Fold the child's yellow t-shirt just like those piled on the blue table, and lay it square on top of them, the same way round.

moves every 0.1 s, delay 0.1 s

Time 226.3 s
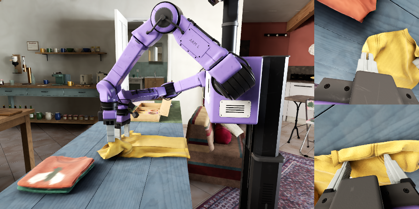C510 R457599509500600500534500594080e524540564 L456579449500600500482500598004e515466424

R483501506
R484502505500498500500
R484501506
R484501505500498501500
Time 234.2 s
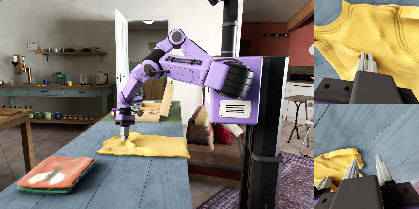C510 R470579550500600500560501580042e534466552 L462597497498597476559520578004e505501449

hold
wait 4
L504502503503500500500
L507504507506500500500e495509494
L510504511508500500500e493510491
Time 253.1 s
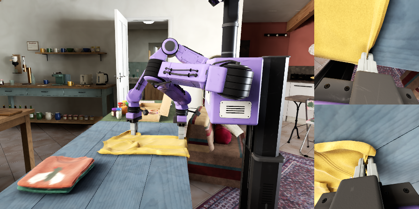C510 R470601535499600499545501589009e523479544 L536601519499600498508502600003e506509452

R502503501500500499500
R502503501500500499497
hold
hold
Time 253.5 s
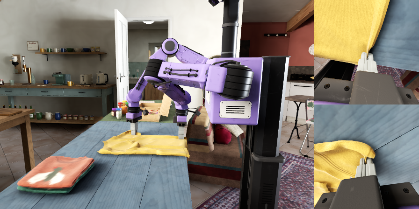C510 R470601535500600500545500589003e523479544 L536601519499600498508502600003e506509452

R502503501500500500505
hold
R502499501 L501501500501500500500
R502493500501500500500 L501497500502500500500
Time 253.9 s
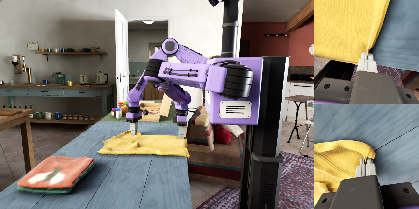C510 R470601535499600500545500589004e523479544 L536601519499600498508502600003e506509452

R502486499502500499500 L501494500503500500500
R501482498503499499500 L501492499503500500500
R502479495504498499500 L501491498504500499500
R502479494504497500500 L501491497504500499500e491501485
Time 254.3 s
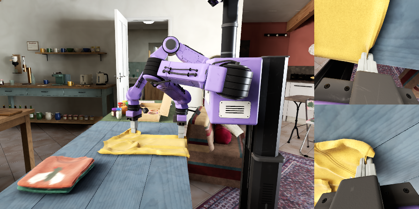C510 R470598535500600502544498590004e525477542 L536600519499600501508500600003e506508451

R501478492504496500500 L500491496505500499500
R500478490504495500500 L501491496505500500500
R500477487504494499500 L501491494505500500500
R501477485505493499500 L501490493505500500500
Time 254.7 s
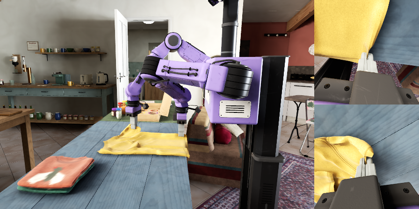C510 R470591532500600506541494591004e527472539 L536597517500600506508494600003e504506447

R501477482505492499500 L501490491505500500500
R501477479505491498500 L501490491506500499500
R500478476505489498500 L501491489506500499500
R499480474505488498500 L500492488506500499500
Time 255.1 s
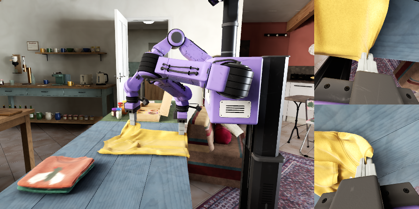C510 R470584527501599511533489594004e530469534 L536593515501599511508489599003e502504442

R499482471505487498500 L500492487506500500500e490501473
R499484469505486497500 L500493486506500500500
R500487467505485497500 L500494485506500500500
R500489466505484497500e491512487 L500496484506500499500
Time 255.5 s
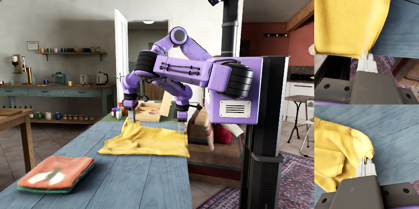C510 R469578518501599517519483597004e532467528 L535591511501598518508482598003e499502435

R500493465505484496500e488516491 L500497484506500499500
R499496464505484496500e485520495 L500498484506500499500
R499500465505484496500e482524495 L500500485506500500500
R499503465505485496500e481527495 L500501485507500500500
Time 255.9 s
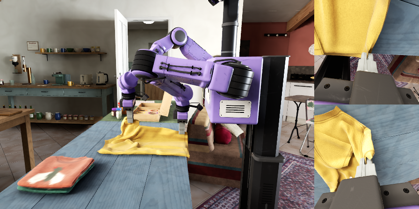C510 R469575507502597522502478597004e531469524 L535589506502597524508476597003e497502427

R499506467505485496500e480529494 L501503485507500500500
R500509468505486496500e480532493 L501504485506500500500
R500512471505487496500e480535493 L501505486506500499500
R500514473505488496500e480537493 L501507488506500499500
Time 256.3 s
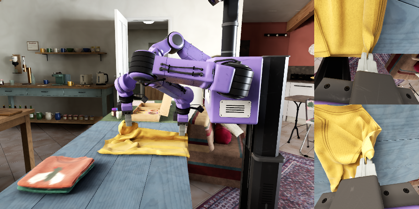C510 R468577497503596528486473595004e527475522 L535590501502595531508469595003e496504420

R500516476505489497500e481538493 L501508489506500499500
R500518478504490497500e482539493 L501509491506500500500
R500520481504491497500e484540493 L501509492505500500500
R501521484504493498500e485541494 L501509493505500500500
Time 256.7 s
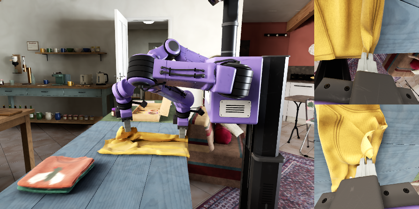C510 R468582489503594533474469591004e522483519 L534592498503593537508463593003e495507412

R501521487504494498500e487541494 L501509494505500500500
R501521490504495498500e489540495 L502510495505500499500
R501520492504496499500e490539495 L502510496504500499500
R501520494504497499500e493536494 L502510497504500500500
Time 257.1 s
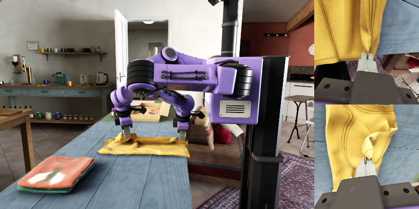C510 R467588485503593538467465588004e519493518 L534594496503591542507458590003e495511407

R502520496e494533495 L502509498504500500500
R502519498503499499500e496532495 L502509499504500500500
R502515499502499500500 L502507499
hold
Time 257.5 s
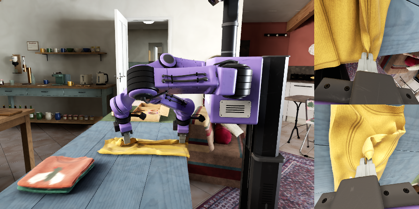C510 R467594484503591541465463586004e517501516 L534597495504589546507454589003e495515404

hold
hold
hold
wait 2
R502501502
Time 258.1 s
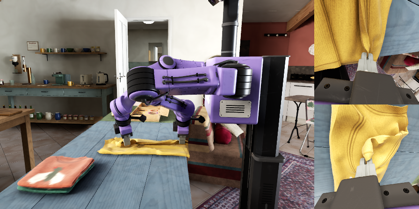C510 R467595483503591542465462585004e516504516 L534598495504589546507454588003e496516403

hold
hold
R501500502
R501500501
hold
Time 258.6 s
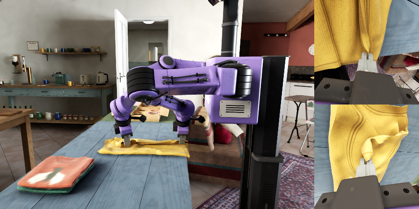C510 R467596484503591542465462585004e516504516 L534597495504589546507454588003e496516403

hold
hold
R502500501500500500515 L502502500500500500514
hold
hold
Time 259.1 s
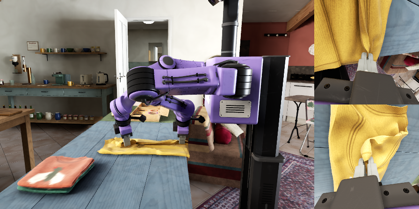C510 R467596484503591542465462585019e516504516 L534597495504589546507454588008e496516403

hold
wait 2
R501499498497500500500 L501502498497500501500
R500498494494500501500e497508508 L501503495494500501500
R499496491491500501500 L501503492491500501500
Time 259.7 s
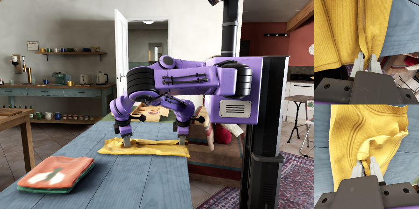C510 R467595483503591541464463586019e516504516 L534598495503589546507454589017e496517403

R499494490489500501500 L501504490489500501500
R498492491488500501500 L500503489488500501500
R498490491487500501500 L500502488487500501500
R499487494488500501500 L499500488487500501500
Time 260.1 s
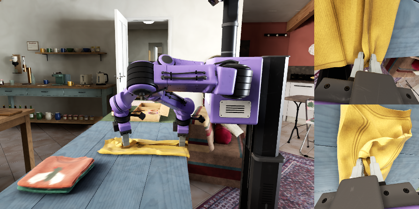C510 R466594480502595531465472589019e516503520 L534599492503593536508464593017e495512407

R498484499489500501500 L499498488487500501500
R497481505490500501500 L498492491489500501500
R496480509491500501500 L496485493491500501500
R495480513491500501500 L495481495492500501500
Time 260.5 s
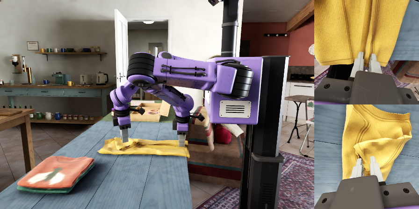C510 R465589480501598519465482592019e515499527 L533597488502597524508476597017e495506411

R494482514491500501500 L493480495493500501500
R494484516492498501500e499500526 L491482495494500501500
R493487518494497500500e499504523 L488484494495500500500
R492489519496495500500e499507521 L486486492496500500500
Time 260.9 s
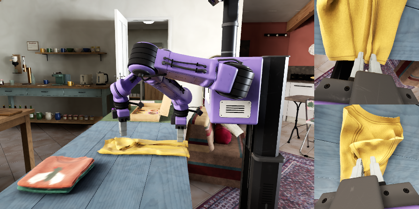C510 R463583484500599510464490593019e516494535 L530591487501599517508483598017e497498412

R492491520497495500500 L485488491496500500500e502496482
R491492521497495500500 L483489490e503498482
R491492522497495500500 L482490489496500501500e502499481
R490492524497495500500 L480491489496500501500e502498481
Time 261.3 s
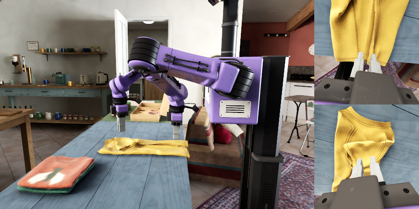C510 R460580490500600507460494591019e516494542 L525587484501599513508487599017e498495408

R490494525497495500500 L479492488496500500500
R490495525497495500500 L478494487496500500500
R490496525497496500500 L478495486
R490496524498496500500 L478496486497500501500
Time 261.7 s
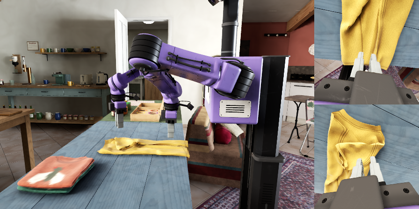C510 R456578497500600503455497589019e517495548 L518584480501600509508491599017e499494403

R490497524498496500500 L478497486497500501500
R491498523498496500500 L478498487497500501500
R492499522498496500500 L480499487497500500500e502506486
R494500516 L486500491
